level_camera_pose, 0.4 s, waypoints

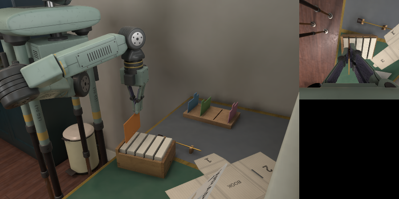R -64 374 767, 0 100 0, 93 0 -38, 2. Base. Camera 568, -2 41 91, 100 5 0
R484594442500600500593500462002 B500500500

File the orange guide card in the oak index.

R484600442500600500592500462000
